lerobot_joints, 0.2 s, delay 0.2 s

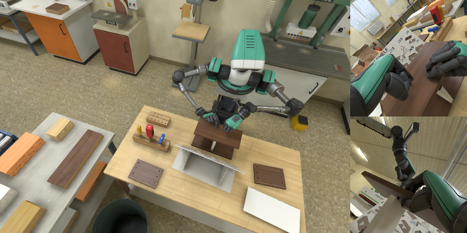R joints 97 59 -115 117 -87 -55 151, 548 -55 187, 77 62 -15, 3 20 98, 10, tips 15 27 125, 24 53 125, 5 51 123, -10 45 58, -22 42 51. L joints 111 39 -85 104 -108 54 -142, 580 -8 218, 18 -18 -97, -79 56 -25, 0, tips 21 -44 80, 17 -46 124, 6 -43 74, -10 -41 66, -22 -39 60. Torso joints 176. Base. Camera 1307 -121 1209, -57 -19 -80, -34 94 3
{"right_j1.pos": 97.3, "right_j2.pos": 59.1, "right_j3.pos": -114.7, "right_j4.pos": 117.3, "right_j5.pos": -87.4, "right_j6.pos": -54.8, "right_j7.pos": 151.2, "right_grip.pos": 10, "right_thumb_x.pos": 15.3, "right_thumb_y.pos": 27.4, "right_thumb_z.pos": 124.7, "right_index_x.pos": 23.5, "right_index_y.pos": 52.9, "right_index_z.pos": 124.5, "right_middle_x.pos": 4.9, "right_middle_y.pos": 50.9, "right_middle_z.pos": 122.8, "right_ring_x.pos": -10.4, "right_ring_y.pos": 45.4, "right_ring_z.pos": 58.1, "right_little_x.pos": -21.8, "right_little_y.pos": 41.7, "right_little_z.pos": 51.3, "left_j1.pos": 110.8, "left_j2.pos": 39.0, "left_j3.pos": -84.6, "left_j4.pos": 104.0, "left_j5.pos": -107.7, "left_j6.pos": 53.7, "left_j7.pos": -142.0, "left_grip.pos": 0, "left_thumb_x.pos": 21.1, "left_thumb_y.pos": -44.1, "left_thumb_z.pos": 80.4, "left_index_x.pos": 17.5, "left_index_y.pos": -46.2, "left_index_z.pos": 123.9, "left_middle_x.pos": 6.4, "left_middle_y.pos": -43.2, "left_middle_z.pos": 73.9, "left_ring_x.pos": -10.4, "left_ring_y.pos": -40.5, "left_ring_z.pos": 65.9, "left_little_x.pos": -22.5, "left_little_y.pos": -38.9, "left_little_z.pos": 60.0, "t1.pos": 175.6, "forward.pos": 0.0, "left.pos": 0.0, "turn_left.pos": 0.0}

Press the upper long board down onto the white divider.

{"right_j1.pos": 97.3, "right_j2.pos": 59.1, "right_j3.pos": -114.7, "right_j4.pos": 117.3, "right_j5.pos": -87.7, "right_j6.pos": -55.1, "right_j7.pos": 151.2, "right_grip.pos": 0, "right_thumb_x.pos": 18.5, "right_thumb_y.pos": 86.0, "right_thumb_z.pos": 87.7, "right_index_x.pos": 18.4, "right_index_y.pos": 32.6, "right_index_z.pos": 114.2, "right_middle_x.pos": 5.0, "right_middle_y.pos": 42.4, "right_middle_z.pos": 118.2, "right_ring_x.pos": -10.2, "right_ring_y.pos": 44.0, "right_ring_z.pos": 56.6, "right_little_x.pos": -21.3, "right_little_y.pos": 40.9, "right_little_z.pos": 52.0, "left_j1.pos": 109.0, "left_j2.pos": 35.5, "left_j3.pos": -86.3, "left_j4.pos": 103.2, "left_j5.pos": -115.4, "left_j6.pos": 51.4, "left_j7.pos": -137.6, "left_grip.pos": 0, "left_thumb_x.pos": 21.1, "left_thumb_y.pos": -43.8, "left_thumb_z.pos": 80.4, "left_index_x.pos": 16.7, "left_index_y.pos": -47.8, "left_index_z.pos": 124.3, "left_middle_x.pos": 6.4, "left_middle_y.pos": -43.2, "left_middle_z.pos": 74.0, "left_ring_x.pos": -10.4, "left_ring_y.pos": -40.6, "left_ring_z.pos": 65.8, "left_little_x.pos": -22.7, "left_little_y.pos": -38.6, "left_little_z.pos": 60.6, "t1.pos": 175.7, "forward.pos": 0.0, "left.pos": -0.1, "turn_left.pos": 0.0}
